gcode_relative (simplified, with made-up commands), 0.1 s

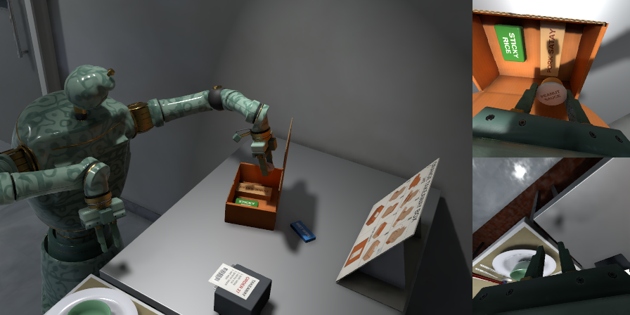R 513 -174 94, 37 -9 -93, 22 97 -1, 26. L 606 415 120, 24 11 -96, -37 93 1, 52. Base. Camera 1330 -661 980, -53 66 -54, 75 66 6

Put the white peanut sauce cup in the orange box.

T2 G91 G1 X13.9 Y-20.9 Z-0.5 A0.0 B-0.1 C-3.7 S48.5
